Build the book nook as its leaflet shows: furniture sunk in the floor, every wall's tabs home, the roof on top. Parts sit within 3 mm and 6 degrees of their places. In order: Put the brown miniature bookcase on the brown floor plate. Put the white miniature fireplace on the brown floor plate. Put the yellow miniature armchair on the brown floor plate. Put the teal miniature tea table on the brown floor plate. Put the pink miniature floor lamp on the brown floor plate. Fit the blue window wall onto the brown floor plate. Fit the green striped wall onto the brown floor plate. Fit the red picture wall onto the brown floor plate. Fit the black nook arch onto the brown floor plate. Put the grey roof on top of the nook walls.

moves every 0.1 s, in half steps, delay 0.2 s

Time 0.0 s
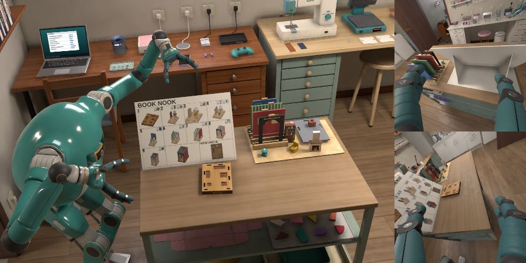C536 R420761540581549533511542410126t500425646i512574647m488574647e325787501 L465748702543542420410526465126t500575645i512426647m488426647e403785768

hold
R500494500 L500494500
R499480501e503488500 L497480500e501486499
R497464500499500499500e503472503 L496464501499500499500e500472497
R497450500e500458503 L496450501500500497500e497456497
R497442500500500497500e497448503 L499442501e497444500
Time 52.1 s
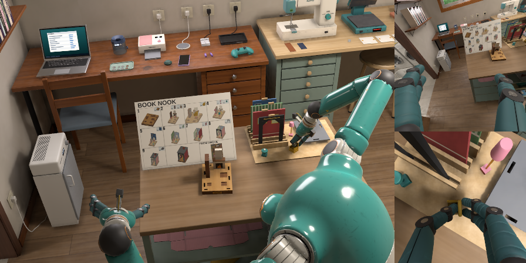C536 R590811641478593528578500563004t500488646i512510647m488509648e649708592 L431719470484542589596526505126t500575645i512426647m488426647e474753386

Rt500514494i500490496m500490496
Rm500490496
Rt500512494i500490496
hold
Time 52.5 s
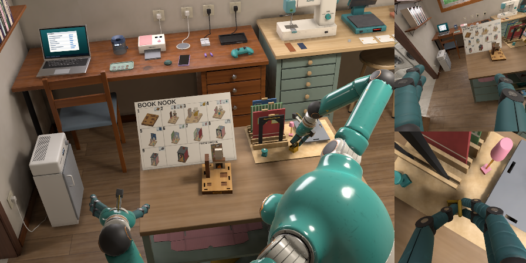C536 R590811641478593528578500563002t500490645i512509646m488509647e649708592 L431719470484542589596526504126t500575645i512426647m488426647e474753386

hold
R500494500
R499484499
R494470497500502500500
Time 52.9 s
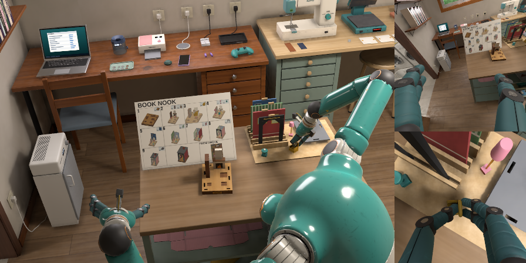C536 R590811641478593528578500563002t500490645i512509646m488509647e649708592 L431719470484542589596526505126t500575645i512426647m488426647e474753386

R486462491499504499500
R464466479499512499500
R442474466497520500500
R423486454494528500500
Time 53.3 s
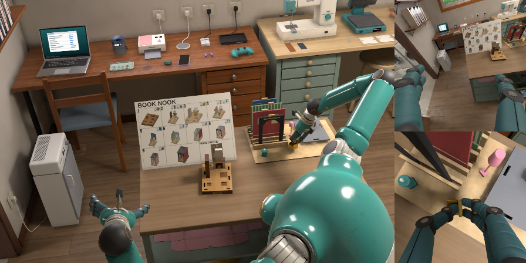C536 R588806640478593528579499562002t500490645i512509646m488509647e650706589 L431719470484542589596527505126t500575645i512426647m488426647e474753386

R413494447494532500500
R409498445496532501500
R409498445496530501500
R408496446496526501500
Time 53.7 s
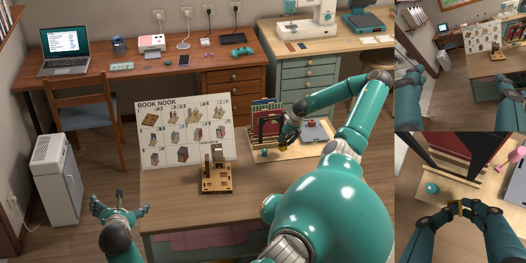C536 R573802631484594529589500546002t500490645i512509646m488509647e646711596 L431719470484542589596526505126t500575645i512426647m488426647e474753386

R406496448496520501500
R405494449497516500500e406556551
R405494449497514500500e395550542
R405494449499512501500
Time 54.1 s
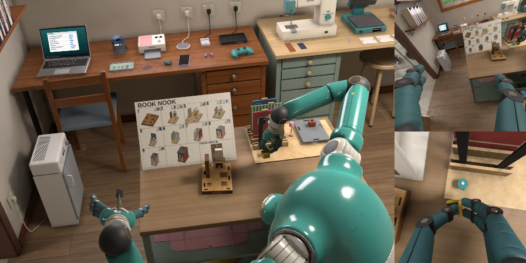C536 R553801620489595529596502528002t500490645i512509646m488509647e631724609 L431719470484542589596526505126t500575645i512426647m488426647e474753386

R406496451499512501500
R404494455499514501500
R406496459499518501500
R414502471499522501500
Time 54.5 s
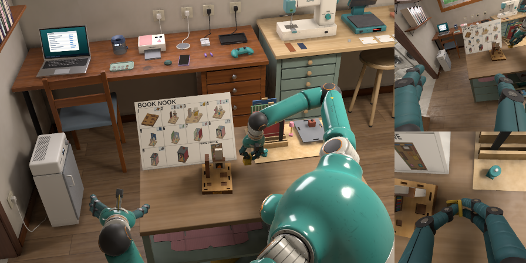C536 R533800609492595529598503519002t500490645i512509646m488509647e608735616 L431719470484542589596526505126t500575645i512426647m488426647e474753386

R421506482497524503500
R444518492497520503500
R468526497499512501500
R487526498
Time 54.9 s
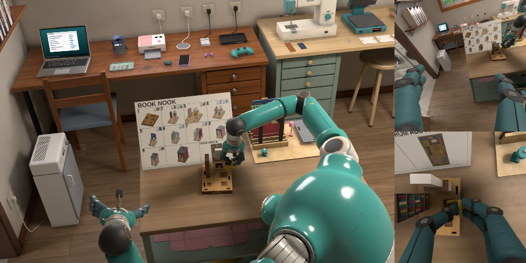C536 R514800602496596529600504503002t500490645i512509646m488509647e585742615 L431719470484542589596526505126t500575645i512426647m488426647e474753386

R497520500
R500512500
hold
hold
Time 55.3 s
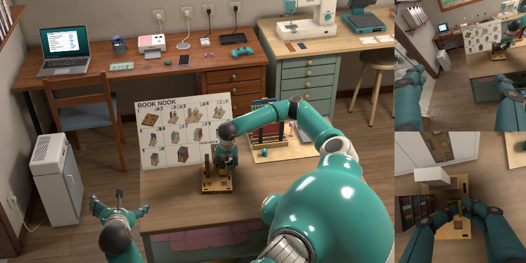C536 R509805602497596529600504498002t500490645i512509646m488509647e580745614 L431719470484542589596527505126t500575645i512426647m488426647e474753386

hold
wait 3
R501504501496500498500
R503508500494500497500
R503510500
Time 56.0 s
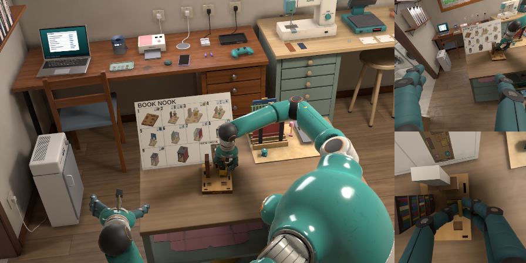C536 R509806602497596529600504498002t500490645i512509646m488509647e581745614 L431719470484542589596526505126t500575645i512426647m488426647e474753386

R500510500499500499500
R501506501500500497500
R503504503503500497500
R500502500507500493500
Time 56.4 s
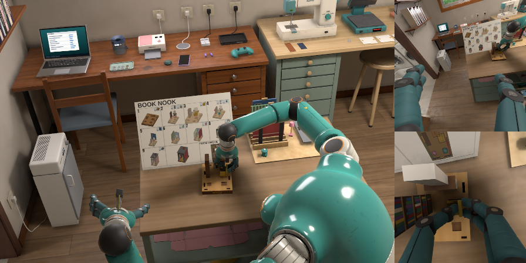C536 R510807602498597526600503498002t500490645i512509646m488509647e581746614 L431719470484542589596526504126t500575645i512426647m488426647e474753386

R496502496509500489500
R493504495510500488500
R494504497510500491500
R497504497507500493500t500511495m500489495
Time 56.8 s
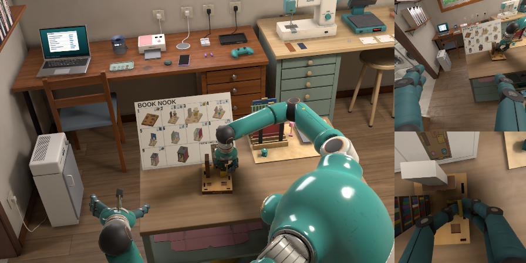C536 R510808602503595530600498498002t500490645i512509646m488509647e577747613 L431719470484542589596526505126t500575645i512426647m488426647e474753386

hold
R499502499
hold
hold
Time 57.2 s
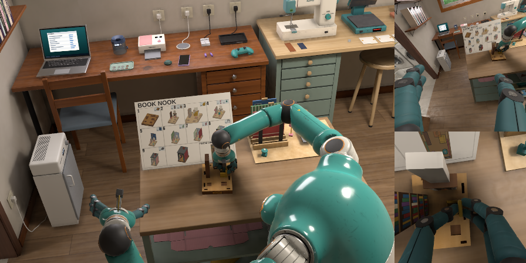C536 R509809601508593535600492498002t500490645i512509646m488509647e573747612 L431719470484542589596526505126t500575645i512426647m488426647e474753386

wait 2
Rt500506498i500495498m500494498
Rt500499500i500499500m500499500
Rt500499500i500502500m500502500
Rt500497500i500503500m500503500
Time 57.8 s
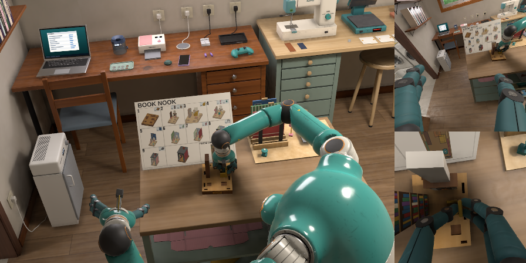C536 R509809601508593535600493497003t500489645i512510647m488509647e573747612 L431719470484542589596526505126t500575645i512426647m488426647e474753386

Rt500497500i500504500m500504500
Rt500494500i500506500m500507500
Rt500496500m500505500
Rt500497500
hold
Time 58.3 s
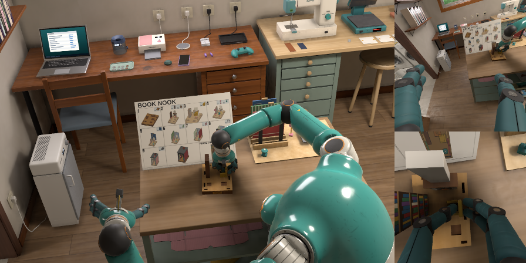C536 R509809601508593535600493497011t500485645i512514647m488513647e573747612 L431719470484542589596526504126t500575645i512426647m488426647e474753386

hold
hold
R501500501
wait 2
R500496500
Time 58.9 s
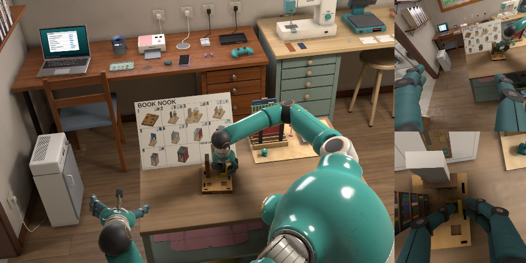C536 R509809601508593535600493497017t500482645i512517647m488517647e573747612 L431719470484542589596526505126t500575645i512426647m488426647e474753386

R500488497
R499476493
R500466489
R513460488499496501500t500492500i500508500m500508500
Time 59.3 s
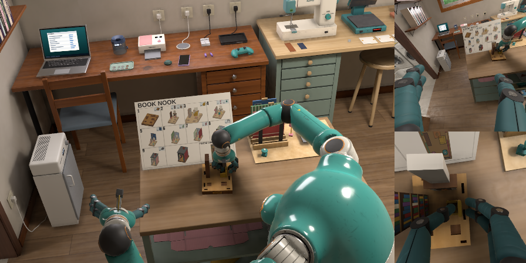C536 R509808601508593535600493497017t500482645i512517647m488517647e573747612 L431719470484542589596526504126t500575645i512426647m488426647e474753386

R534458490496488501500t500490500i500510500m500510500
R554470500494478500500i500508500
R569490507493470501500
R576506515493466501500e601476519
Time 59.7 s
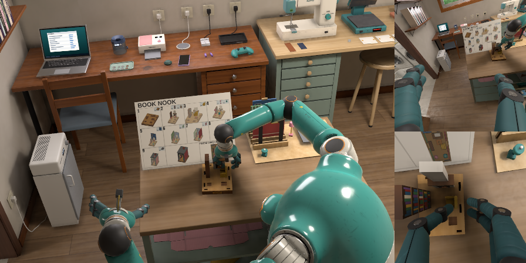C536 R512800599506594534600493502028t500477645i512522647m488522647e576743613 L430720470484542589596526504126t500575645i512426647m488426647e474753386

R576516517492464500500
R574520519490464498500
R573520520490464498500
R573518520492464500500
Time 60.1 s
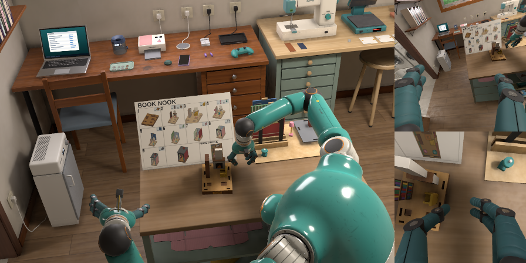C536 R528800602497596529596495526037t500472645i512526647m488526647e597738617 L431719470484542590596526504126t500575645i512426647m488426647e474753386

R571518522492464500500
R565512535490464498500
R553502555492464497500
R539490575493464495500
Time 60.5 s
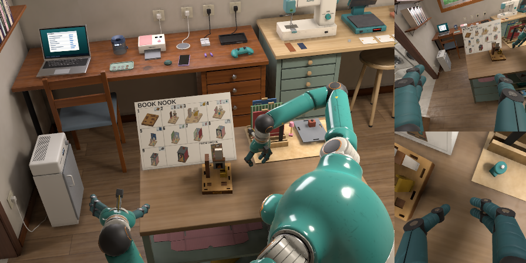C536 R543804606491597521586497551037t500472645i512526647m488526647e619731614 L431719470484542590596526504126t500575645i512426647m488426647e474753386

R528480593493464495500
R521480594493468495500
R516490580494474497500
R509502554496480498500
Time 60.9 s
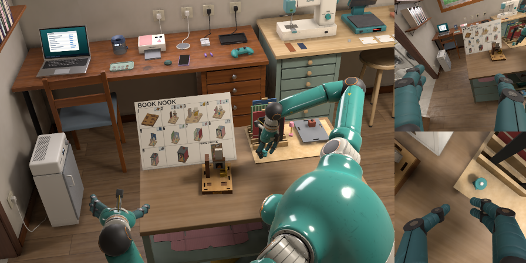C536 R553803621490599512569498572037t500472645i512526647m488526647e631724609 L431719470484542590596526505126t500575645i512426647m488426647e474753386

R503510527
R501510510
hold
hold
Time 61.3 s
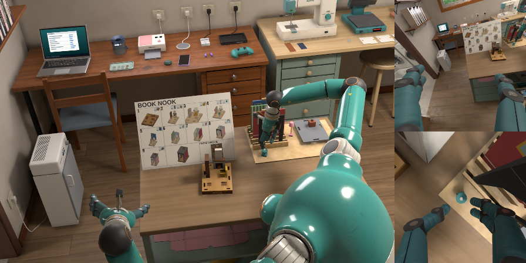C536 R555802633490599507558501581037t500472645i512526647m488526647e631725609 L431719470484542589596526505126t500575645i512426647m488426647e474753386

hold
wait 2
R497508500501498499500
R496518501
R494528503501498499500
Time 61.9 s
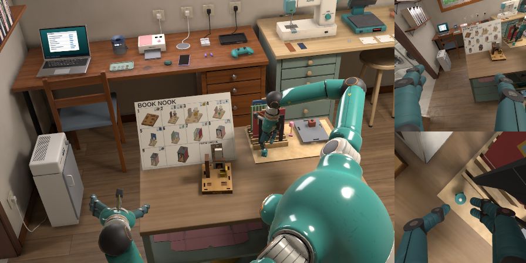C536 R555803633490599507558500581037t500472645i512526647m488526647e631725609 L431719470484542589596526505126t500575645i512426647m488426647e474753386

R494532503
R494532503
R497528503
R499522501
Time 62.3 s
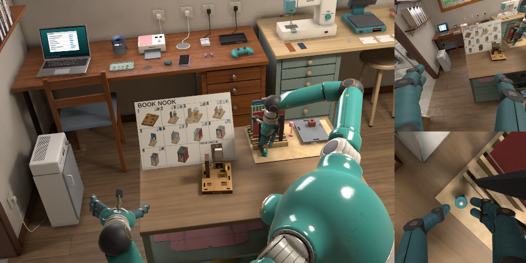C536 R554808634490599508557499582037t500472645i512526647m488526647e629727611 L431719470484542589596526505126t500575645i512426647m488426647e474753386

R499514501
hold
R500502500
Rt500504500i500495500m500495500
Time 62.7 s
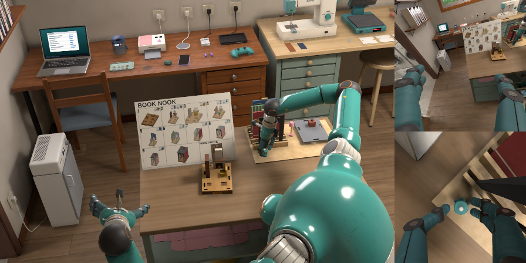C536 R553813634490599508557499582037t500472645i512526647m488526647e628730612 L431719470484542589596526505126t500575645i512426647m488426647e474753386

Rt500505500m500494500
Rt500505500i500495500m500494500
Rt500505500i500495500m500494499
Rt500505500i500495500m500494499
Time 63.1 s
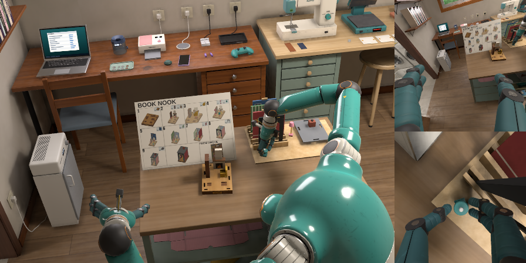C536 R553813634490599508557499582029t500476645i512522647m488522647e628730612 L431719470484542589596526505126t500575645i512426647m488426647e474753386

Rt500505500i500495500m500494500
Rt500502500i500494500m500495500
Ri500498499m500499499
Rt500505498i500496498m500497498
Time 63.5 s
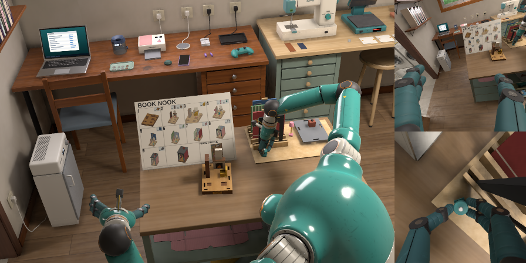C536 R553813634490599508557499582020t500480646i512518647m488517647e628730612 L431719470484542589596526505126t500575645i512426647m488426647e474753386

Rt500509497i500495498m500495498
Rt500510496i500494498m500494498
hold
Ri500493498m500493498
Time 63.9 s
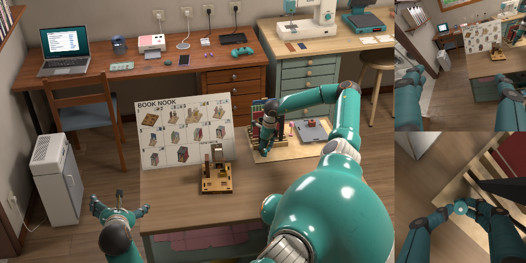C536 R553813634490599508557499582019t500481645i512517647m488517646e628730612 L431719470484542589596526505126t500575645i512426647m488426647e474753386

hold
hold
R500494500
R499486499
R499470496501502501500
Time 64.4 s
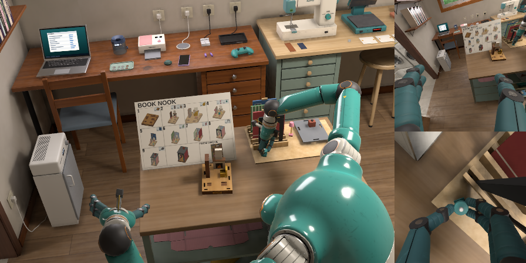C536 R553813634490599508557499582018t500482645i512517647m488517646e628730612 L431719470484542589596526505126t500575645i512426647m488426647e474753386

R496462490501504501500
R488466475499514501500
R479476459499524501500
R473490444498530504500
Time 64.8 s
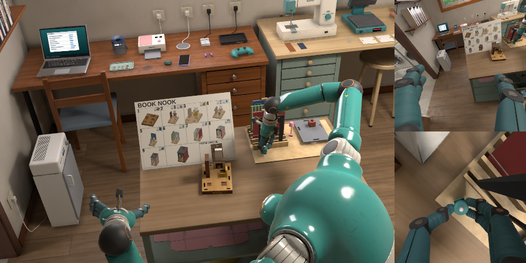C536 R553807632490599509559499580018t500482645i512517647m488517646e629727611 L431719470484542589596527504126t500575645i512426647m488426647e474753386

R469496436500534506500e483500508
R466500433498536504500
R465500435498538504500
R460500436498538507500
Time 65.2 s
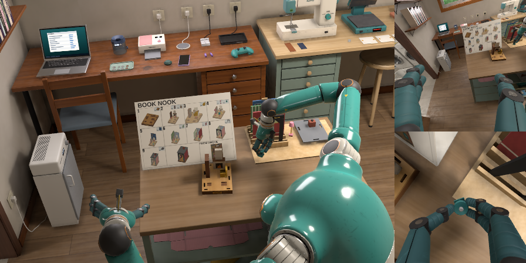C536 R548805622489599511574501567018t500482645i512517647m488517646e626727612 L431720470484542589596526505126t500575645i512426647m488426647e474753386

R457500439498536507500
R452498441500536506500
R449498444501536504500
R447498445501536504500
